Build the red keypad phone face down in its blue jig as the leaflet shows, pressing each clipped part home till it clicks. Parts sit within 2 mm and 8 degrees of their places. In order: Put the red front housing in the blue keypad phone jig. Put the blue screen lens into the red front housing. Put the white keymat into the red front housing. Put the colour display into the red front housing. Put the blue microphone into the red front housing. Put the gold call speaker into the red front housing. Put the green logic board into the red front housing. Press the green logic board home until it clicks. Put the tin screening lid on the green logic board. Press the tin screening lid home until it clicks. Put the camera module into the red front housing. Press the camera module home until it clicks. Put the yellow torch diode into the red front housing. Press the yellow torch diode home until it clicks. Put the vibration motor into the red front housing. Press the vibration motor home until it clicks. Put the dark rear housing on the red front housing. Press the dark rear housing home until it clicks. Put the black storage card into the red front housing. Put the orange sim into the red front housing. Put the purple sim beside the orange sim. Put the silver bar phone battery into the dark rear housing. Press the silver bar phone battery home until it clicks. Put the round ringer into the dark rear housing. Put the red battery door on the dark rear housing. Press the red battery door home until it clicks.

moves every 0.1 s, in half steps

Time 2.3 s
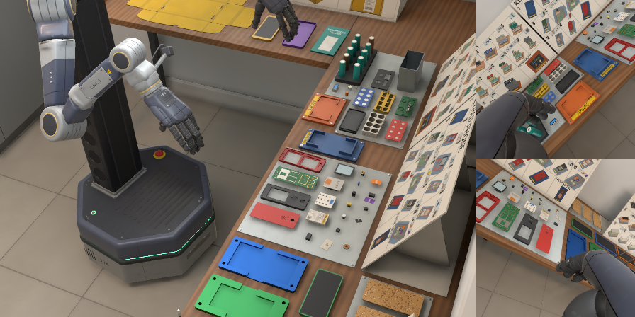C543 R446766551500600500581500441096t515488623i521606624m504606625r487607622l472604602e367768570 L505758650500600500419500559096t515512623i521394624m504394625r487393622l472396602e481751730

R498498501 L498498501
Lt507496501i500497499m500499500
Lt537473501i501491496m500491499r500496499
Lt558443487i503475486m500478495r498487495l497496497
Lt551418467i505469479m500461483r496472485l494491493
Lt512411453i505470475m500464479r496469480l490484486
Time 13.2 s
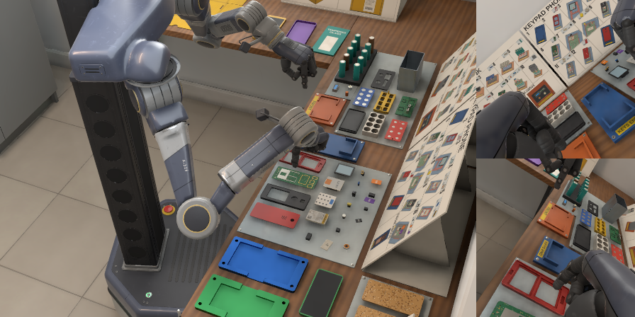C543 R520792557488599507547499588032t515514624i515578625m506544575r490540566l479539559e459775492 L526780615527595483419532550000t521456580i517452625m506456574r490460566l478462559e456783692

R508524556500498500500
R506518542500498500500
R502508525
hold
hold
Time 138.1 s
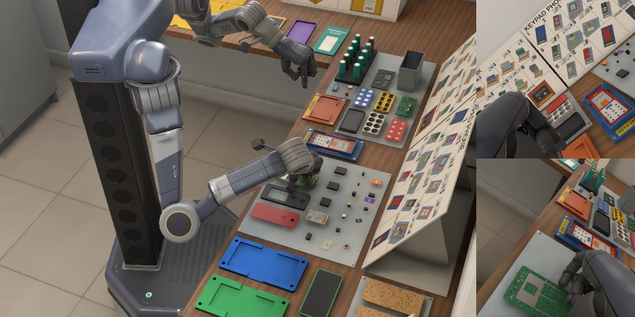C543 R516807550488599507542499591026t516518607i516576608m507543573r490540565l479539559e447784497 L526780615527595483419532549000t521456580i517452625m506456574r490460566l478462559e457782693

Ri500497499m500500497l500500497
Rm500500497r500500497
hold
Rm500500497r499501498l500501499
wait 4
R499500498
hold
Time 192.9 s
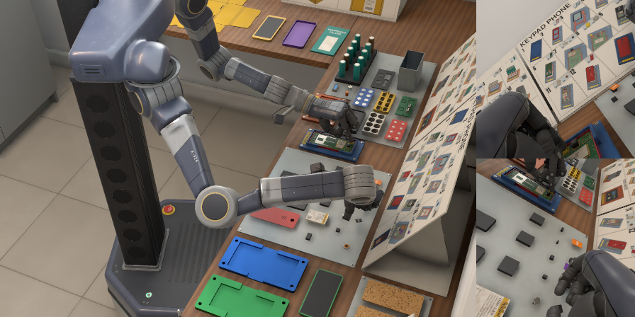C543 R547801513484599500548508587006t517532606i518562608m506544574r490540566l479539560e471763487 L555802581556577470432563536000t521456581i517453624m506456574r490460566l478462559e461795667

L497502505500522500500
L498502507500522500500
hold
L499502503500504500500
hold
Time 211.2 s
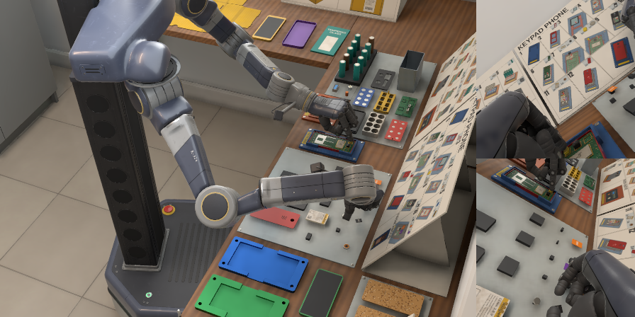C543 R547801513484599500548508587006t517532606i518562608m506544574r490540566l479539560e471763487 L555802581555577468433563538000t521456581i518452624m506456574r490460566l478462559e476785680

L498512501i500501500
L499510503
L501512502i500502499
L501516502
L501516502
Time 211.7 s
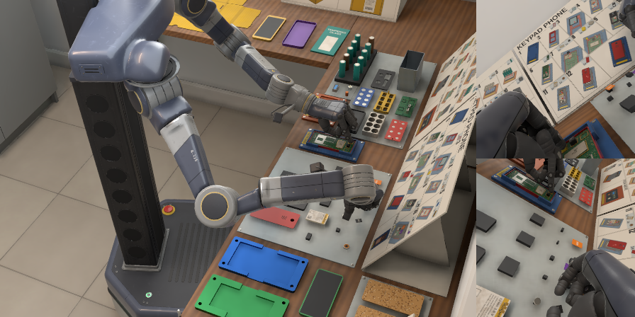C543 R547801513484599500548508587006t517532606i518562608m506544574r490540566l479539560e471763487 L554803581555577468433564538000t521456581i517451625m506456574r490460566l478462559e475786679

L501516502i500501500
L503518501
hold
Li501505498
Li501506498
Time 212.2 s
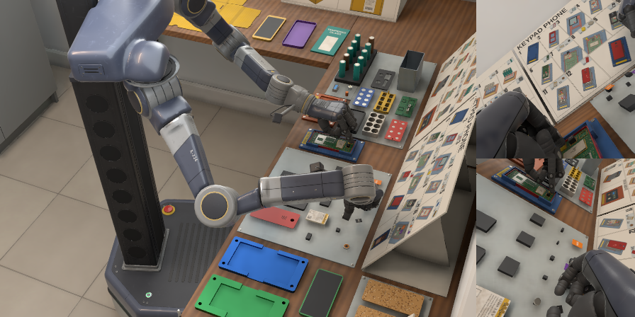C543 R547800513484599500548508587006t517532606i518562608m506544574r490540566l479539560e471763488 L554803581555577468433564538000t521456581i516448626m506456574r490460566l478462559e474786679

Li501506498
L503516501i502510497
hold
R494506502504500499500 L501504504
R487516506507502496500 L500486506i501509497
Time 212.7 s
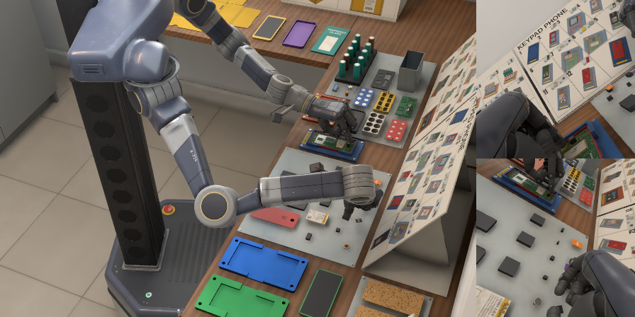C543 R547801513484599501548507588006t517532606i518562608m506544574r490540566l479539560e471763488 L554803581555577468433564538000t521456581i517450625m506456574r490460566l478462559e474786679

R484522508511502494500 L488468521504500505500
R484520508509502495500 L466454543508502510500i500505498
R487516506505500496500 L451450561510502516500i500499500e528430575
R493514504 L443452568511502520500i500498501
R497512503 L440452571513502521500i499496501
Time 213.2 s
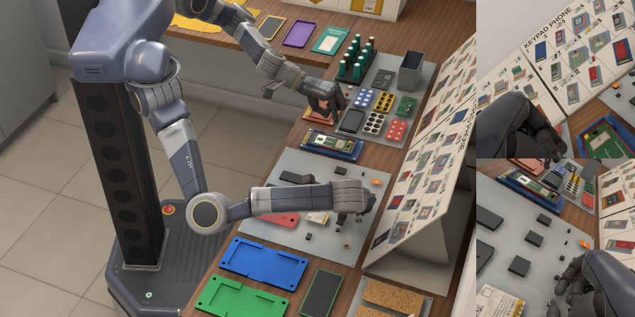C543 R544807515488599507549499587006t517532606i518562608m506544574r490540566l479539560e465769489 L545792593546584473427554543000t521456581i518455623m506456574r490460566l478462559e479772694

R498506501 L440452571514502523500i499497501
L442454570513502521500
L443456568513502519500
L450462557510502518500e485406549
L463472540509502514500
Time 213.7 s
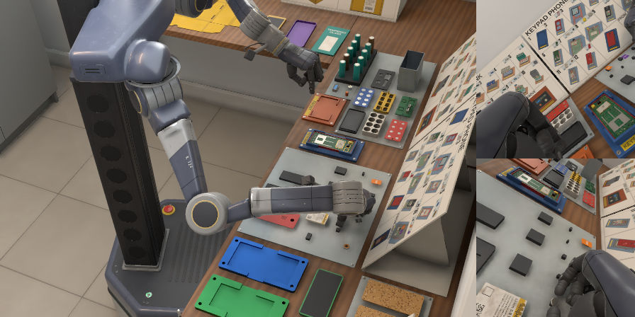C543 R544807515488599507549499587006t517532606i518562608m506544574r490540566l479539560e465770489 L530781612530594482420535549000t521456581i517452624m506456574r490460566l478462559e476749711

L477482525505502509500
hold
L497498503501500502500
hold
hold
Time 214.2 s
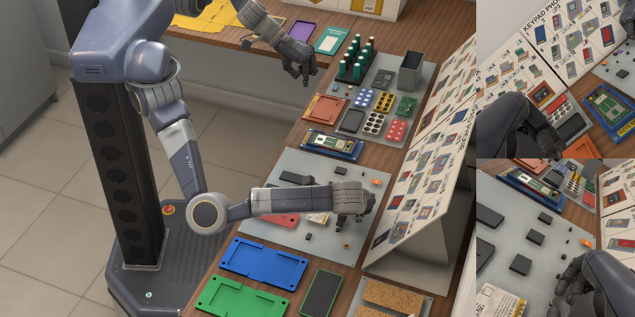C543 R544807515488599507549500587006t517532606i518562608m506544574r490540566l479539560e465770489 L527779615526595484419530550000t521456581i517452624m506456574r490460566l478462559e474742714

Rt500505500i500495500
hold
Ri501495500
Ri501494500
Ri501495500
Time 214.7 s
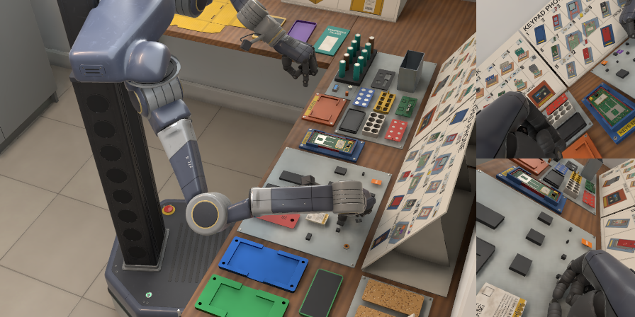C543 R544807515488599507549499587000t517536607i519556609m506544574r490540566l479539560e465770489 L527779615526595484419530550000t521456581i517452624m506456574r490460566l478462559e474742714

Rt500497500i500499499
Rt501500498i500499498m500500498r500500498l500500498
Rm500500497r500500497
Rt500503499i500497499m500500497r500500497l500500497
Rm500500497r500500497
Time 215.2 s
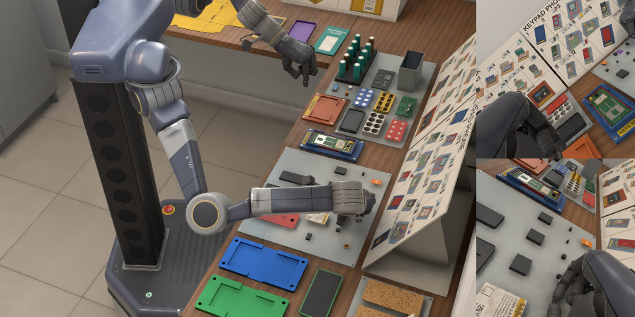C543 R544807515488599507549500587000t518535606i519555608m506544571r490540563l479539557e465770489 L527779615526595484419530550000t521456581i517452624m506456574r490460566l478462559e474742714

Rm500500497l500501498
Rr500501498
Rl500501499
R498496501
R498486501
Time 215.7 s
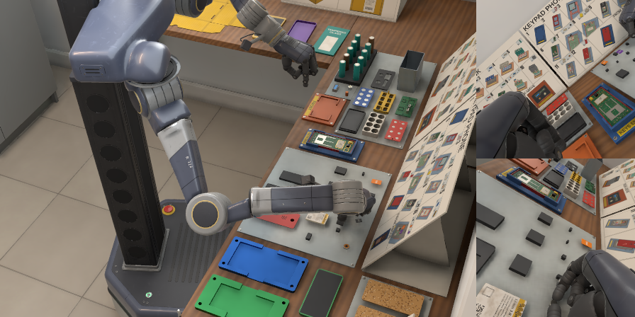C543 R544807515488599507549500587000t517535606i519555608m507544569r490541561l478540555e465770489 L527779615526595484419530550000t521456581i517452624m506456574r490460566l478462559e474742714

R499476504
R502468512
R503472535
R507486563e511500509
R509496583e516506516
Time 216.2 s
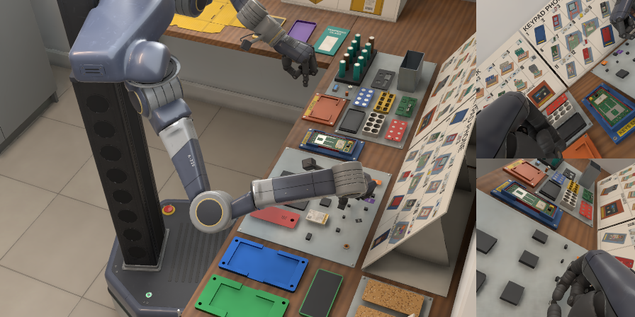C543 R545801525488599507549500587000t517535606i519555608m507544569r490541561l478540555e467769489 L527779615526595484419530550000t521456581i517452624m506456574r490460566l478462559e474742714

R511498594e522508522
R512500597e525508525
R512500599e529506528
R512502599502502499500e531506530
R511502600e534504531
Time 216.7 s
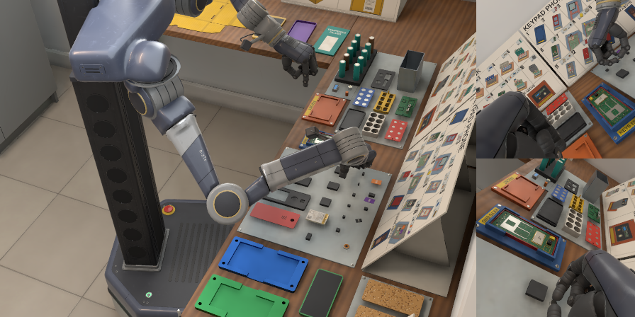C543 R549802551488599508550499587000t517535606i519555608m507544569r490541561l478540555e475770496 L527779615526595484419530550000t521456581i517452624m506456574r490460566l478462559e474742714

R511502595e534500533
R512500591
R509502577499500498500
R505508558
R503508535 L497498499
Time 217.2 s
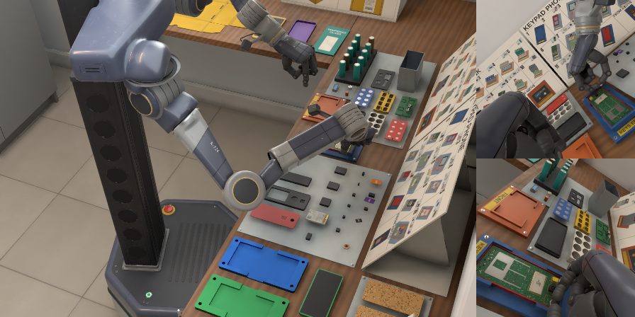C543 R552803572488599507549500587000t517535606i519555608m507544569r490541561l478540555e483770505 L527779615526595484419530550000t521456581i517452624m506456574r490460566l478462559e474742714

hold
R498500501
hold
hold
R498504501
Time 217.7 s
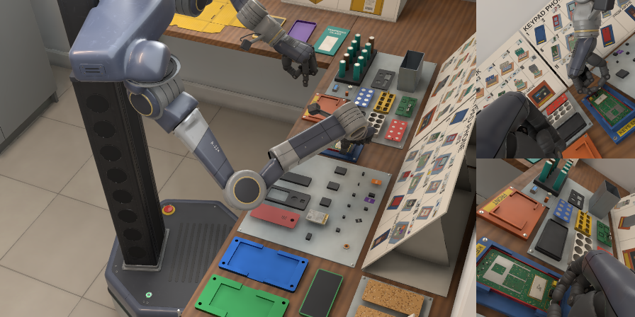C543 R552804573488599507549499587000t517535606i519555608m507544569r490541561l478540555e484770506 L527779615526595484419530550000t521456581i517452624m506456574r490460566l478462559e474742714

R499510503502500499500
hold
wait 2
R499500498
hold
R499498498
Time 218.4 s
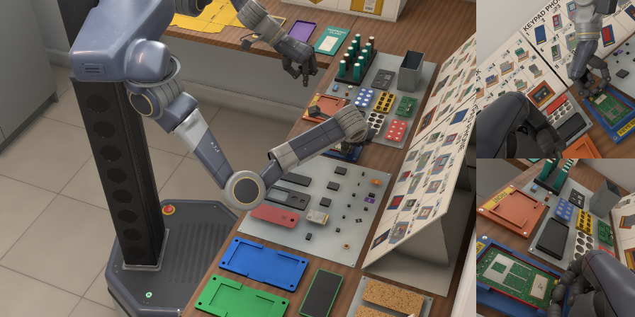C543 R552805573488599508549499587000t517535606i519555608m507544569r490541561l478540555e483771506 L527779615526595484419530550000t521456581i517452624m506456574r490460566l478462559e474742714

R501496496
R499498498
R496500501
hold
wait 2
Rt500501499i500499499
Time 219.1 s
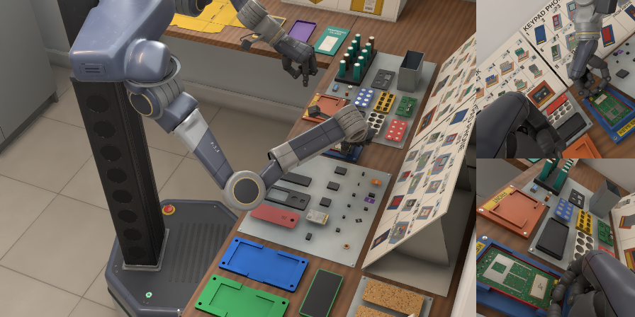C543 R552805573488599508549499587000t517535606i519555608m507544569r490541561l478540555e483771506 L527779615526595484419530550000t521456581i517452624m506456574r490460566l478462559e474742714

Rt500499500i500499500
Rt500498500i500502500
Rt500497500i500503500
Rt500497500i499507500m500500501r500500501l500500501
Rt500499500i499505500m500500502r500500502l500500502
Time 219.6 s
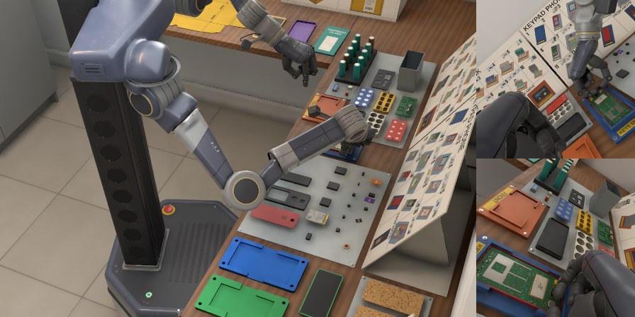C543 R552805573488599508549499587005t517532606i518559608m507544569r490541562l478540556e483771506 L527779615526595484419530550000t521456581i517452624m506456574r490460566l478462559e474742714

Rt500501500m500499503r500499503
Rm500499503r500499503l500500502
Rm500500502r500500502
Rm500500502r500500502
Rl501499502
Rm500501502
Rl500499501
R498494501
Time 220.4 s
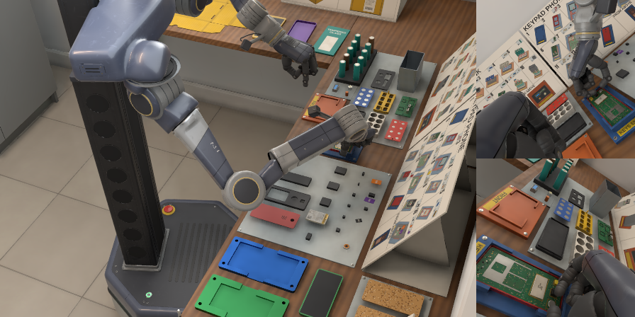C543 R552805573488599508549499587004t517533606i518561608m507544574r490540566l479539560e483771506 L527779615526595484419530550000t521456581i517452624m506456574r490460566l478462559e474742714

R500482500
R504474494l501500500
R513472487
R517474482
R519476481
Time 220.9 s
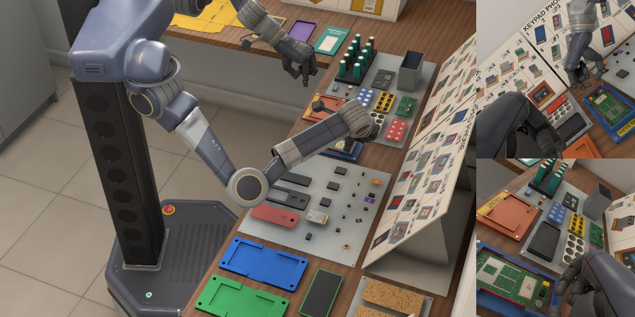C543 R555799571489599508549499587004t517533606i518561608m507544574r490540566l479539560e486768506 L527779615526595484419530550000t521456581i517452624m506456574r490460566l478462559e474742714

R514482485
R506490492
hold
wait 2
Rt501497505i499504506
Rt500485514i497518515
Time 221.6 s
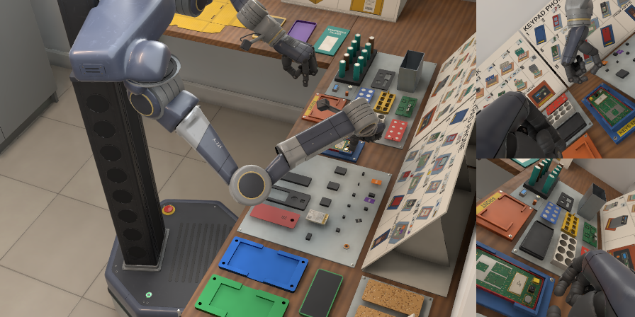C543 R557797569488599508549499587005t517532607i518562609m507544574r490540566l479539560e487766505 L527779615526595484419530550000t521456581i517452624m506456574r490460566l478462559e474742714

Rt500470518i496534516
Rt499461512i499535510
Rt498470504i500526501
Rt498483498i501512498
hold
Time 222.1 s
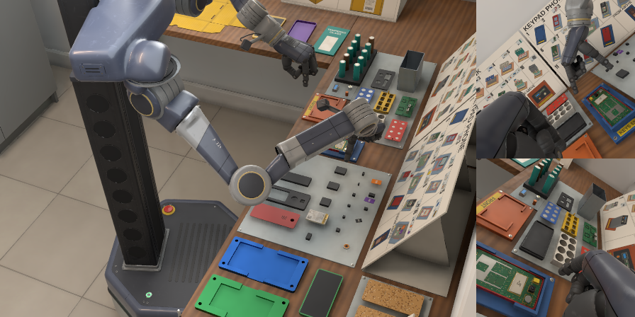C543 R557797569488599508549499587069t516490624i515605624m507544574r490540566l479539560e487766505 L527779615526595484419530550000t521456581i517452624m506456574r490460566l478462559e474742714

Rt499497499
hold
hold
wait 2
R486500490t500509502i500496501e492500488
R470498479500498500500t500517502i500488501
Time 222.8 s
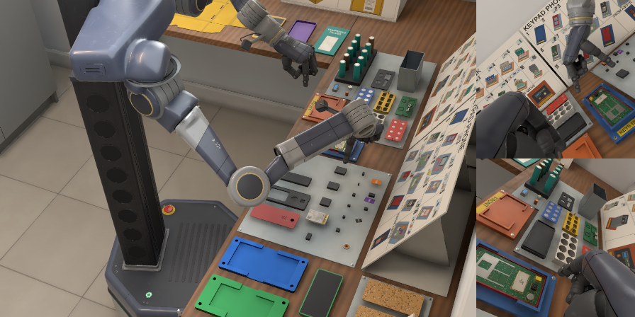C543 R555797568488599508549499587065t515492624i515600626m507544574r490540566l479539560e486766504 L527779615526595484419530550000t521456581i517452624m506456574r490460566l478462559e474742714

R450498464t500516501i500488500
R434498455500496500500t500511500i500493499
R425498447t500510499i500492499
R419498443498496501500t500502500i500499500
R417498442499494503500t500506500i500493500m500500499r500500499l500500499e427522472
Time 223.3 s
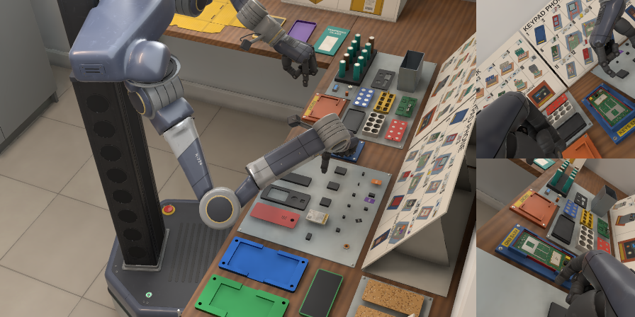C543 R537797554489599507547499588042t515508624i515587625m507544574r490540566l479539560e470774496 L527779615526595484419530550000t521456581i517452624m506456574r490460566l478462559e474742714

R417498442501494502500i500497500m499500500r499500500l500499500e426520474 L499500498
R417498442501494502500i500495500l500500501 L508506485499500496500
R418498443t500503500i500495500l500500501 L517510469496500493500
R423498446499496503500l500501500 L528518451494498487500
R430500450498494501500t501509499i501491499m501500497r500501498l500500498 L537524435492498484500
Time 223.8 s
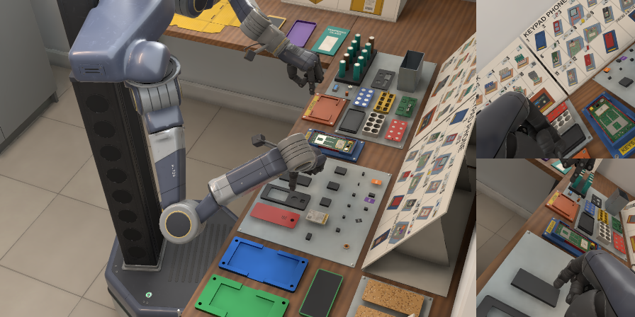C543 R515796539489599507543499590033t515513624i515579625m506544574r490540566l479539560e449780493 L532782607532593481421538548000t521456581i517452624m506456574r490460566l478462559e479751709

R445500462t500501500i500498500m501500500r501500500l501500500 L544528424490498482500
R461498473i500501500 L546530419487498481500e528578427
R478498486r500500501l500500501 L546532417487498479500e519574426
R492500496 L546532419489498479500
L543530426489498480500
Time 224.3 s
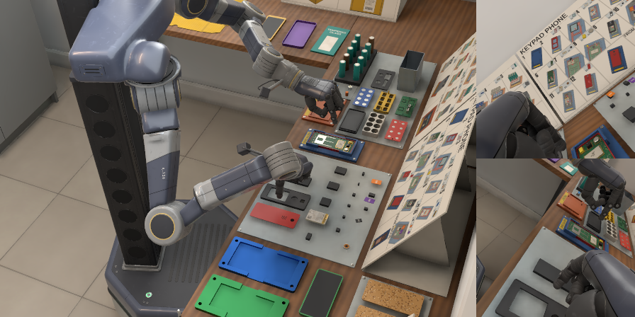C543 R509796534488599507542499591032t515514624i515579625m507544574r490540566l478539560e441782494 L545790584548583473428555543000t521456581i517452624m506456574r490460566l478462559e487772689

L537528435490500484500
L526526453492500488500
L516526471
L508530485496500495500
L504530494e488514489
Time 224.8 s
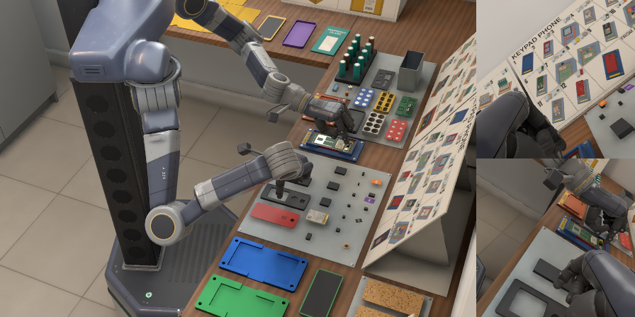C543 R509796534488599506542499591032t515514624i515579625m507544574r490540566l478539560e441782494 L551799574554578469433562540000t521456581i517452624m506456574r490460566l478462559e485782677

L500518500
L500504500500500500500
L498500501
hold
L499496503
